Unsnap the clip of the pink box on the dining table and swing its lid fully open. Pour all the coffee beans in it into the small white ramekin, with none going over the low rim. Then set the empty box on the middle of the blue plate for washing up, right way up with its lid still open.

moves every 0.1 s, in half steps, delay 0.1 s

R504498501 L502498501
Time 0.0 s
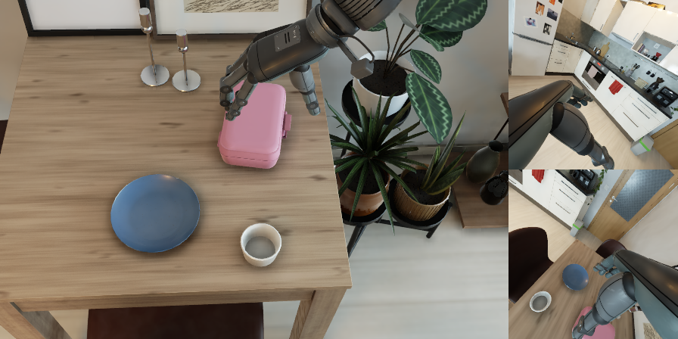C557 R513678394500600500400500495114t518487647i525624648m505625649r485625645l467623622e601600452 L489681138420547538542498591114t518513647i525376648m505376649r485375645l467377622e624663116

R497504512499504504500
R486514525500510508500
R475530549500518515500
R464546573500528521500
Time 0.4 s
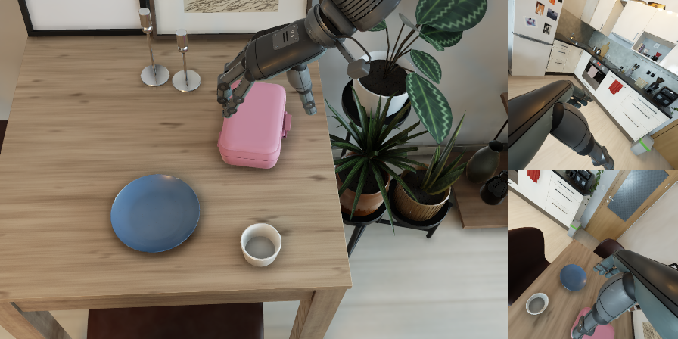C557 R511680396497600500400497498114t518487647i525624648m505625649r485625645l467623622e601602452 L489681138420547538542498591114t518513647i525376648m505376649r485375645l467377622e624663116

R463558591501534525500
R469564599502536528500
R482568603504538528500
R494570605504538528500
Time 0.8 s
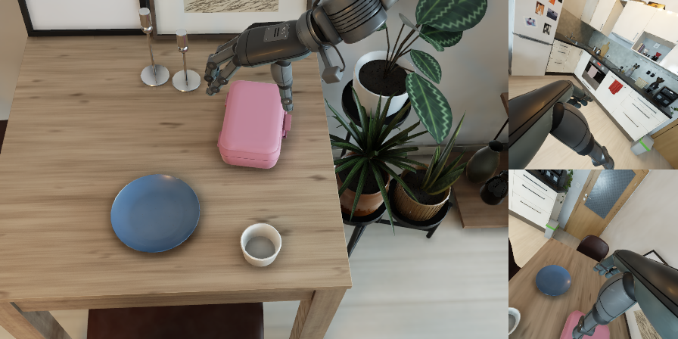C557 R504690412483599502403483518114t518487647i525624648m505625649r485625645l467623622e607620454 L489681138420547538542498591114t518513647i525376648m505376649r485375645l467377622e624663116

R507572604507538527500
R518574603510536524500
R531576601510536522500
R544578598510536522500
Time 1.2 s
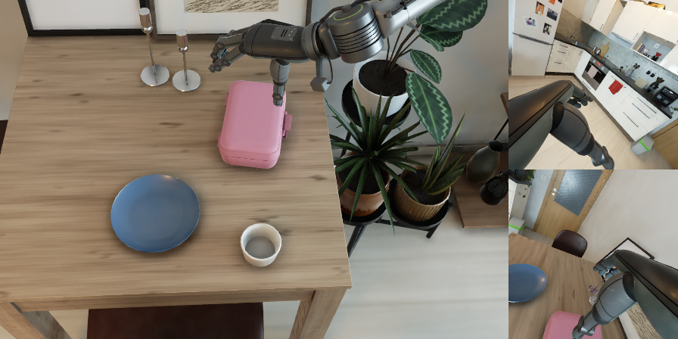C557 R504703431469595511413468538114t518487647i525624648m505625649r485625645l467623622e618639453 L489681138420547538542498591114t518513647i525376648m505376649r485375645l467377622e624663116

R556576594513534520500
R566576586515532519500
R572576575516530515500
R574580566515526513500
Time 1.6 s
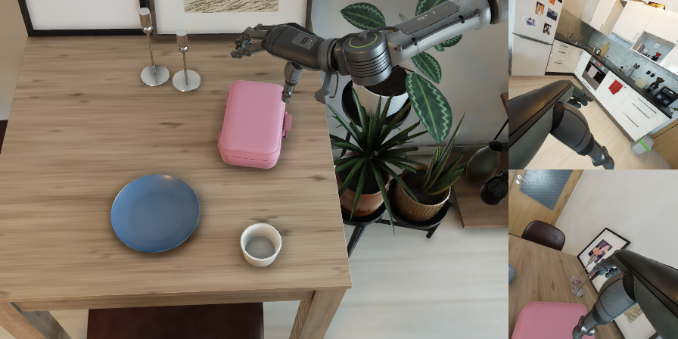C557 R513716448462589524427455552114t518487647i525624648m505625649r485625645l467623622e631655447 L489681138420547538542498591114t518513647i525376648m505376649r485375645l467377622e624663116

R558584550514520510500
R535590531510514509500
R511584514
R497568503
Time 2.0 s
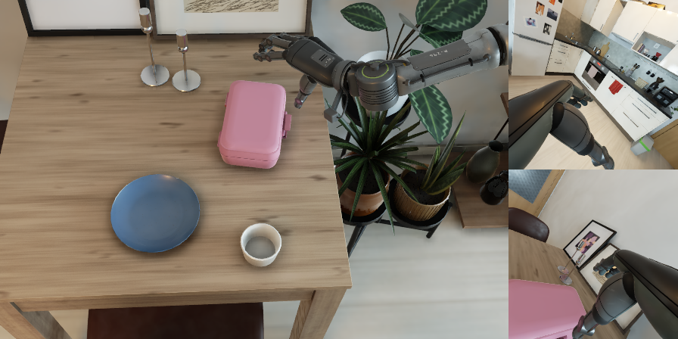C557 R522731457460584535437446556114t518487647i525624648m505625649r485625645l467623622e641672436 L489681138420547538542498591114t518513647i525376648m505376649r485375645l467377622e624663116

R496542501502500501500
R498520499
hold
hold
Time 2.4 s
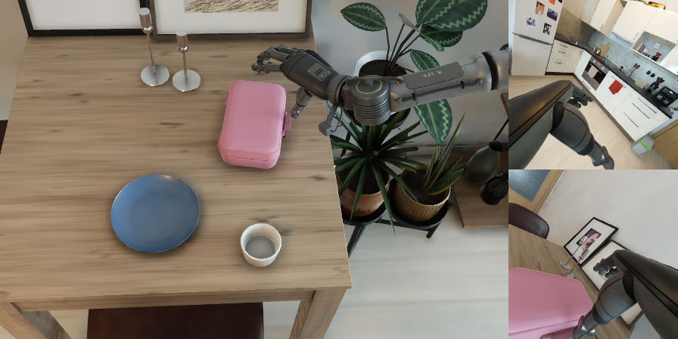C557 R521739457459584536437446556114t518487647i525624648m505625649r485625645l467623622e642682429 L489681138420547538542498591114t518513647i525376648m505376649r485375645l467377622e624663116

hold
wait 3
R504496501
hold
hold
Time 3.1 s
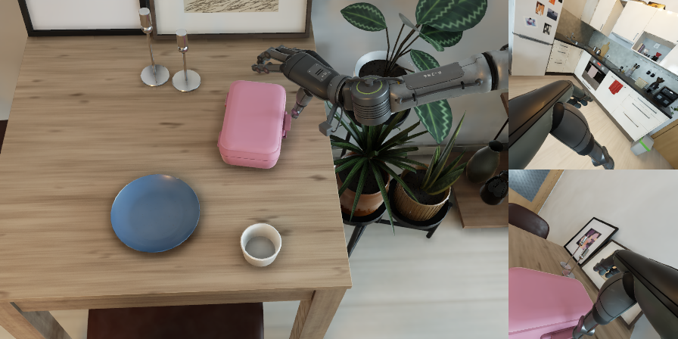C557 R521739457459584536437446556114t518487647i525624648m505625649r485625645l467623622e642682429 L489681138420547538542498591114t518513647i525376648m505376649r485375645l467377622e624663116

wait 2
R498500499
R494500498
R490502499
R490504499500502500500
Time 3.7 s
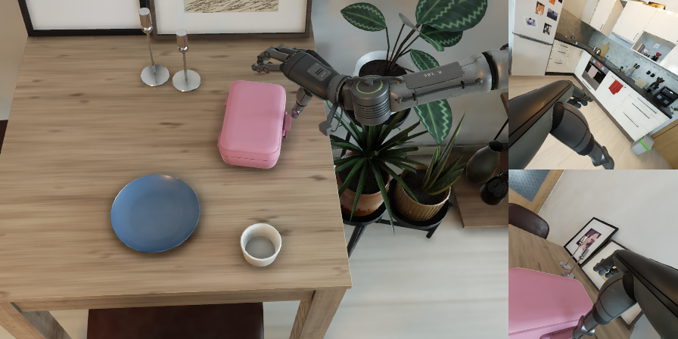C557 R521739457459584536437446556114t518487647i525624648m505625649r485625645l467623622e641683429 L489681138420547538542498591114t518513647i525376648m505376649r485375645l467377622e624663116

R488504499
R490504499
R494506500
R498510501
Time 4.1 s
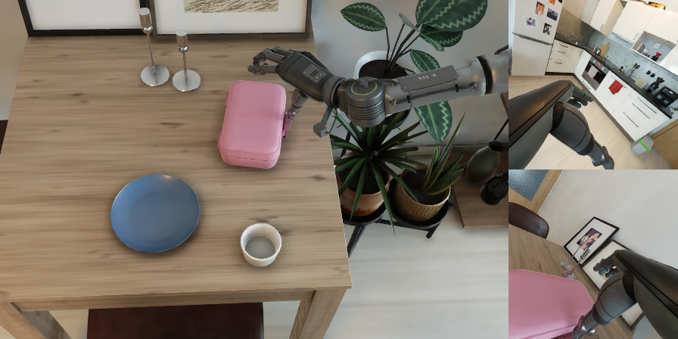C557 R518740457460584536438446556114t518487647i525624648m505625649r485625645l467623622e639685428 L489681138420547538542498591114t518513647i525376648m505376649r485375645l467377622e624663116

R500512500
R502512501
R502510501
R502510501
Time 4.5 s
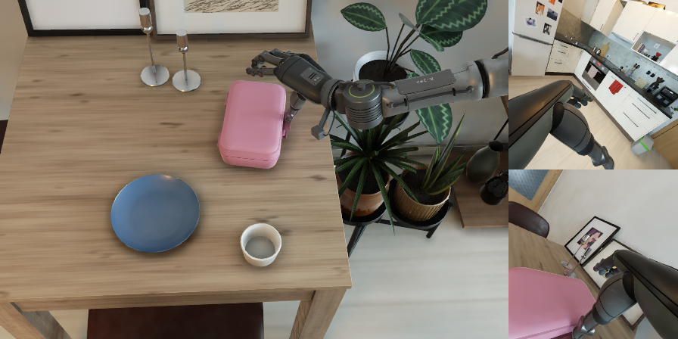C557 R518742457460584536437446556114t518487647i525624648m505625649r485625645l467623622e639687427 L489681138420547538542498591114t518513647i525376648m505376649r485375645l467377622e624663116

R502508499
R502498501
hold
hold
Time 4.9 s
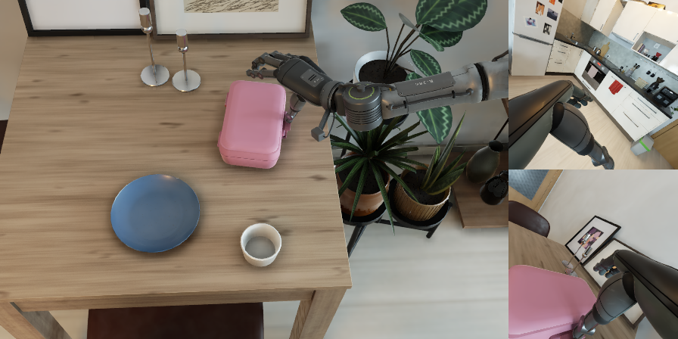C557 R518743457460584536437446556114t517488647i525624648m505625649r485625645l467623622e639687426 L489681138420547538542498591114t518513647i525376648m505376649r485375645l467377622e624663116

hold
hold
hold
R509502498501500502500
R515504498
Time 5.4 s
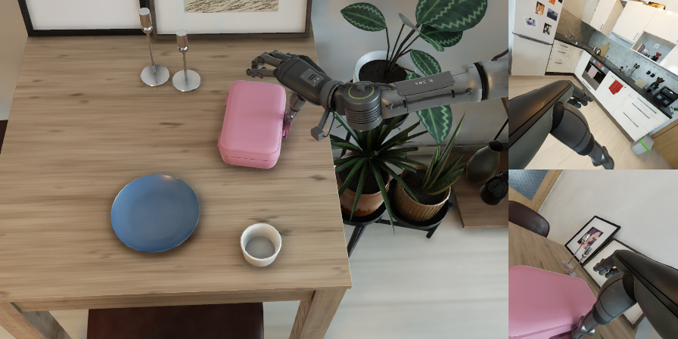C557 R518743457460584536438446556114t518487647i525624648m505625649r485625645l467623622e639687426 L489681138420547538542498591114t518513647i525376648m505376649r485375645l467377622e624663116

R520508496503500503500
R522510496503500503500
R522512496505500506500
R520514497
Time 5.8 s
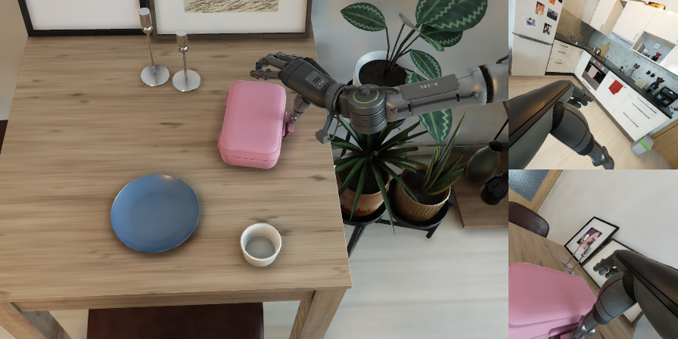C557 R520744456459583538438444555114t517488647i525624648m505625649r485625645l467623622e641688425 L489681138420547538542498591114t518513647i525376648m505376649r485375645l467377622e624663116

R518514497505500506500t501499500
R515512498
R511500499
R506488500503500503500t502500500
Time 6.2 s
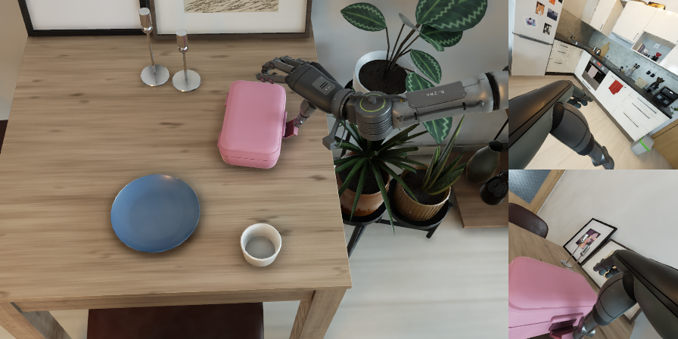C557 R523746456457581539439442554114t517487647i525624648m505625649r485625645l467623622e644690422 L489681138420547538542498591114t518513647i525376648m505376649r485375645l467377622e624663116

R496478501503500505500
R487478500503500505500
R480482503t499500500
R478490504
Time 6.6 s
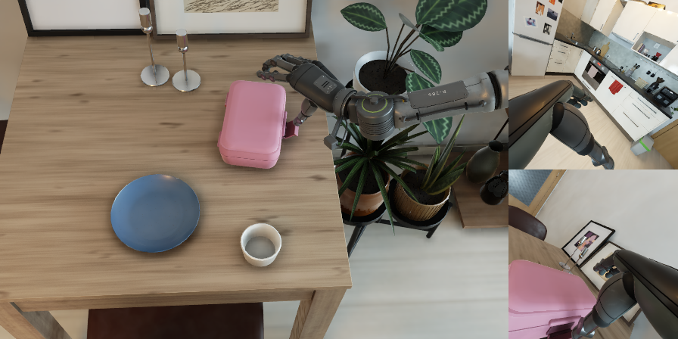C557 R523743456455580540441440553114t519487647i525624648m505625649r485625645l467623622e644689423 L489681138420547538542498591114t518513647i525376648m505376649r485375645l467377622e624663116

hold
hold
R500498500
hold
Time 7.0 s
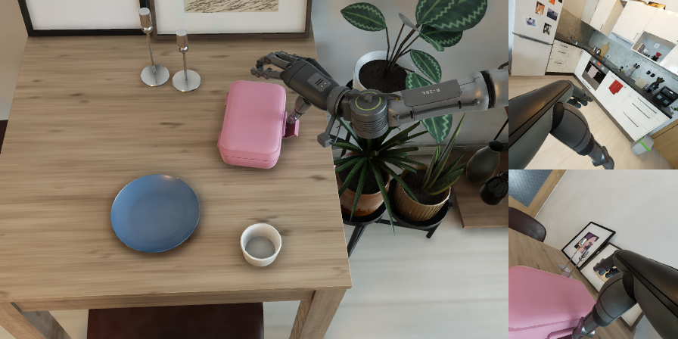C557 R520742456455579541441439553114t518487647i525624648m505625649r485625645l467623622e642689423 L489681138420547538542498591114t518513647i525376648m505376649r485375645l467377622e624663116

hold
R507506496509500511500
R515514492519500520500
R520524489520502523500
R518526489516500517500
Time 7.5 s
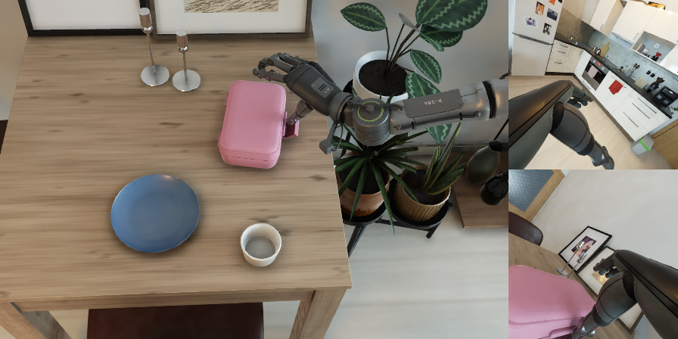C557 R521743456449573546446432549114t518487647i525624648m505625649r485625645l467623622e643693420 L489681138420547538542498591114t518513647i525376648m505376649r485375645l467377622e624663116

R517528491511500514500
R517526492508500509500
R516520496506500508500
R511512497t500499500
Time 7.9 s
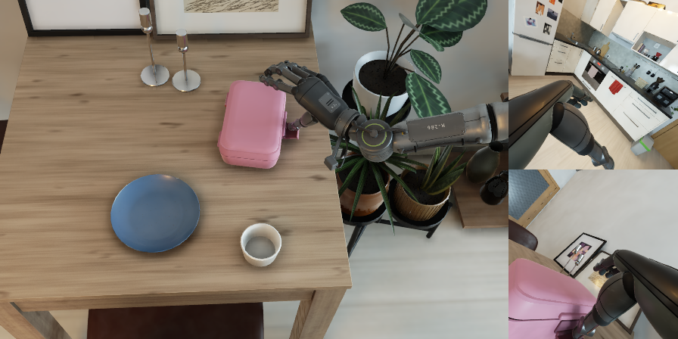C557 R523747454444565551451424544114t518488647i525624648m505625649r485625645l467623622e645699412 L489681138420547538542498591114t518513647i525376648m505376649r485375645l467377622e624663116

R504502499503500503500
R496496501501500502500t500498499
R487494502501500502500t500498499
R480496503
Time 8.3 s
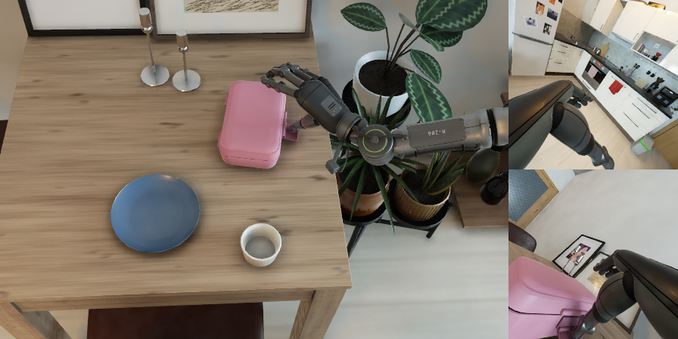C557 R523748454442563552453423542114t518487647i525624648m505625649r485625645l467623622e645701410 L489681138420547538542498591114t518513647i525376648m505376649r485375645l467377622e624663116

R482496503
R489494503
R496482501t500501501
R498470501
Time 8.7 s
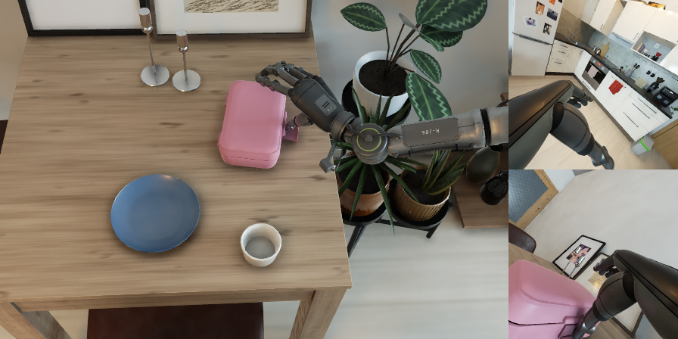C557 R520747455442563552453422542114t518486646i525624648m505625649r485625645l467623622e643701410 L489681138420547538542498591114t518513647i525376648m505376649r485375645l467377622e624663116

R496456501
R491444503499500498500
R480430504497500497500
R469420506495500494500
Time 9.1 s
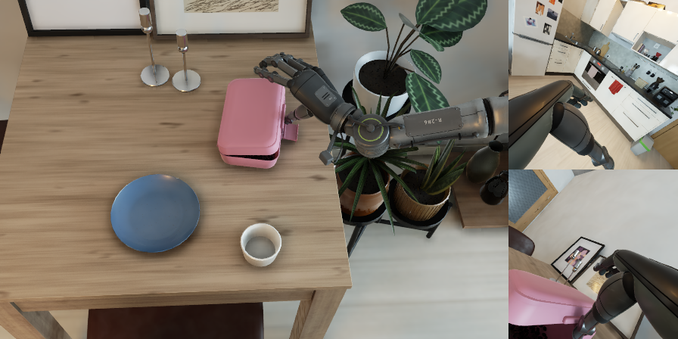C557 R519739455443564552453423543114t518487647i525624648m505625649r485625645l467623622e643698414 L489681138420547538542498591114t518513647i525376648m505376649r485375645l467377622e624663116

R454414507495500494500
R441412510495500494500t501501500
R428418512495500494500
R419426514495500494500t501502500
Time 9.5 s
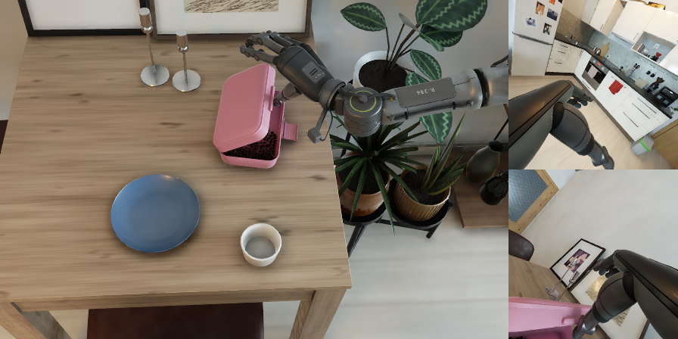C557 R510724456445567549450426545114t518487647i525624648m505625649r485625645l467623622e638690425 L489681138420547538542498591114t518513647i525376648m505376649r485375645l467377622e624663116

R415438512495500494500
R417450513t500501501
R419466512497500497500t500499501
R424476511497500497500
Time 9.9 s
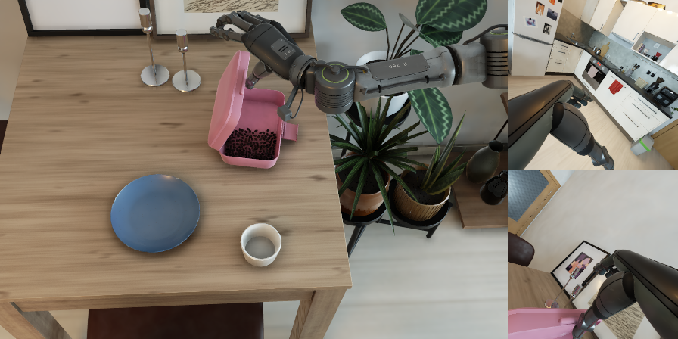C557 R495714458447570548448429547114t518489647i525624648m505625649r485625645l467623622e624685432 L489681138420547538542498591114t518513647i525376648m505376649r485375645l467377622e624663116

R437484509497500497500
R452488507
R474494505
hold
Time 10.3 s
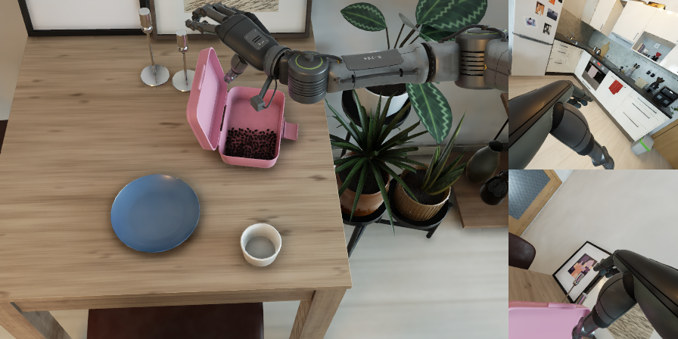C557 R484712460449572546446431548114t518487647i525624648m505625649r485625645l467623622e613686432 L489681138420547538542498591114t518513647i525376648m505376649r485375645l467377622e624663116

hold
hold
hold
hold
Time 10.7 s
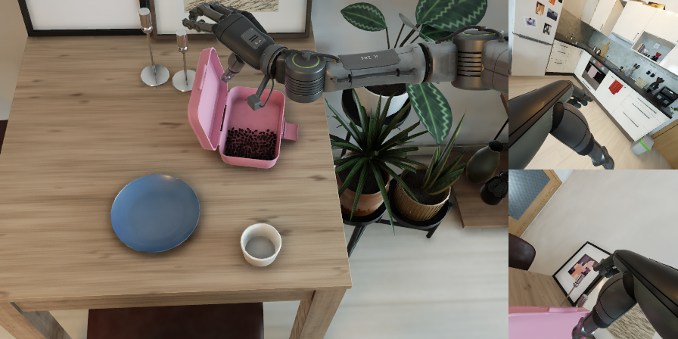C557 R483712460449572546446431548114t518487647i525624648m505625649r485625645l467623622e611686432 L489681138420547538542498591114t518513647i525376648m505376649r485375645l467377622e624663116

R510502501499498498500t499501500i500499500m500499500r500499500l500499500
R520504504497494495500t499504501m500498500r500498500l500499501
R533508508494490492500i500498501m500499500r500496500l500498501
R541512508492486491500t500505501i500497501m500499500r500499500l500500501
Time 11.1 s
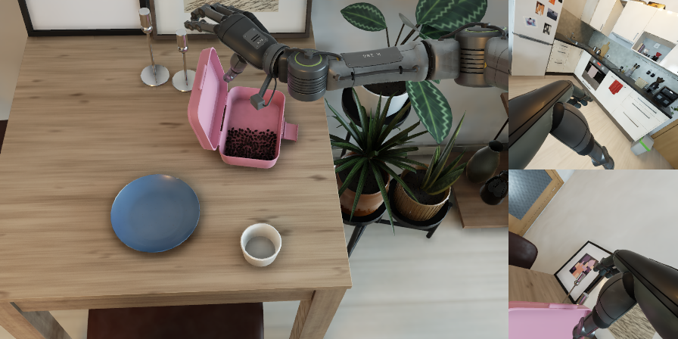C557 R485712460449574545444432548114t518489647i525623649m505623649r485624645l467622623e613685433 L489681138420547538542498591114t518513647i525376648m505376649r485375645l467377622e624663116

R544512507492484491500i500495501m500496500r500497500l500498501
R543510504492484491500t500504500i500495500m500495500r500495500
R536504504495484496500t500503500i500496500m500495500l500497502
R530500503496484501500t500504500i500497500m500495500r500495500l500497501
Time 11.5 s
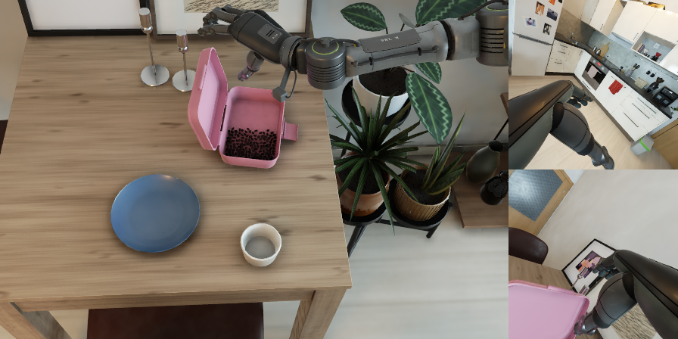C557 R492715461449578536436438545105t518495648i525617650m505619649r485618645l467617625e620676438 L489681138420547538542498591114t518513647i525376648m505376649r485375645l467377622e624663116

R522496504498484508500t500504500i500496500m500495500r500495500l500497501
R514492502501482511500t500505500m500495500r500495500l500499500
R509494498502480513500t500504500i500497500m500495500r500495500l500498501
R506496493502478513500t500504500i500496500m500495500r500495500l500496502
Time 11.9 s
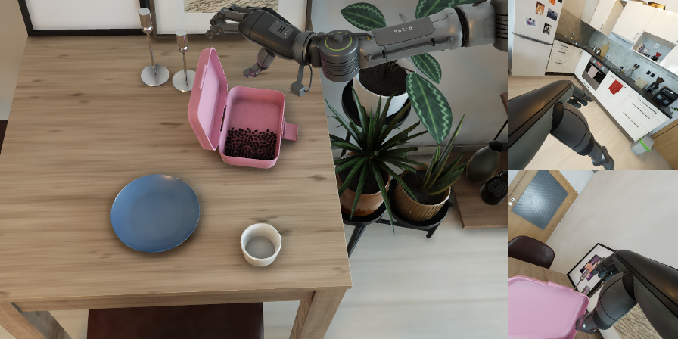C557 R495714461442576530435435538094t518500648i525612650m505613649r485612645l467614626e626669442 L489681138420547538542498591114t518513647i525376648m505376649r485375645l467377622e624663116

R510504488501476511500t500504500m500495500r500496500l500495503
R513512485500474506500t500505500i500497500m500495500r500496500l500495502
R520524483499474502500t500504500i500497500m500495500r500496500l500498501
R524532482499474498500t500505500i500496500m500495500r500495500l500497501
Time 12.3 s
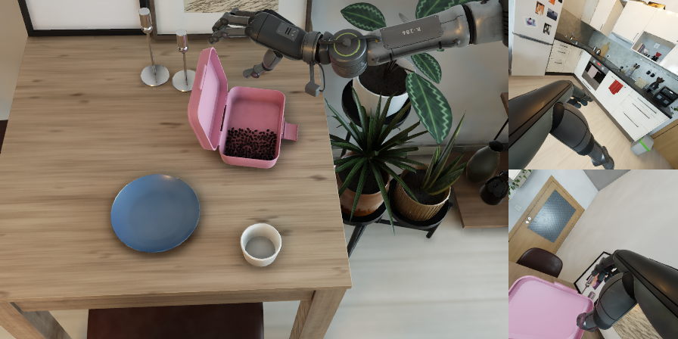C557 R496715459434572522433431528084t518505648i525608650m505606649r485607645l467607630e629668442 L489681138420547538542498591114t518513647i525376648m505376649r485375645l467377622e624663116

R532544482499474489500t500504500m500495500r500496500l500497500
R540552485498476485500t500504500i500496500m500495500r500495500l500495500
R547562489496478478500t500504500i500496500m500496500r500496500l500496500
R554568493495482476500t500504500i500495500m500496500r500495500l500497500
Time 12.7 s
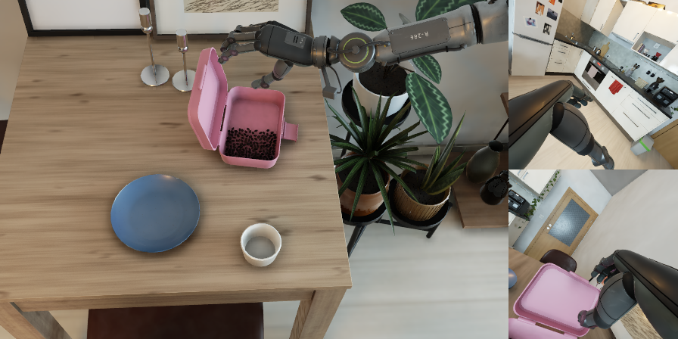C557 R502724455436576511426435517073t518510648i525603649m505600649r485601645l467602630e633667441 L489681138420547538542498591114t518513647i525376648m505376649r485375645l467377622e624663116

R562574502496486470500t500504500i500496500m500496500r500496500l500497500
R567574507497488468500t500504500i500496500m500495500r500495500l500496500
R558560509498492472500t500504500i500496500m500496500r500496500l500496500
R543542509497496480500t500504500i500496500
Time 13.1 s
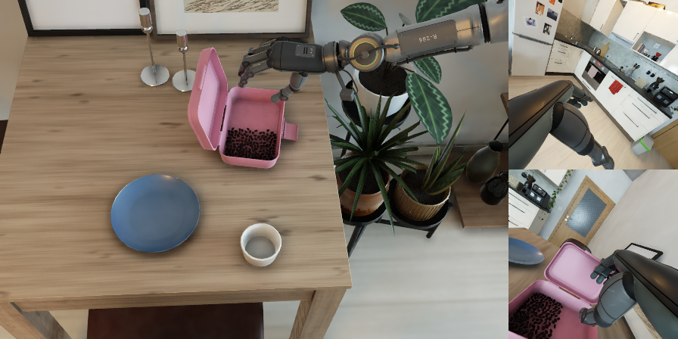C557 R513738455451587504414450512063t518515648i525598649m505595649r485595645l467598630e636666441 L489681138420547538542498591114t518513647i525376648m505376649r485375645l467377622e624663116

R533528510498498485500t500499500i500500499
R529524508500500487500t500507500i500496500m500497500
R529524508500500487500t500501500i500498500m500499500
R531526509500500485500t500504500m500499500r500499500l500499500
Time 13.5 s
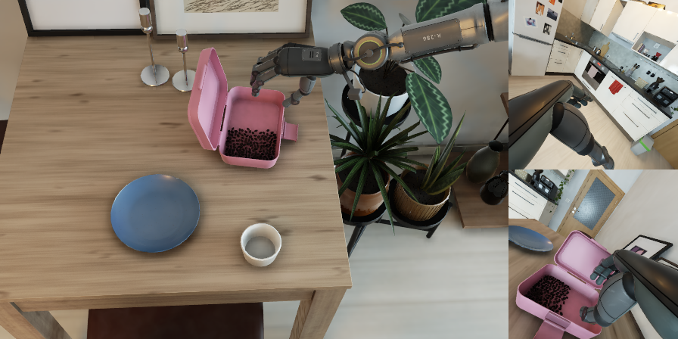C557 R519744456458591503410458511055t518520648i525594649m505592649r485594645l467596630e638666441 L489681138420547538542498591114t518513647i525376648m505376649r485375645l467377622e624663116

R534528512501502484500t500499500i500498500
R537530515503502482500
R530522511
hold
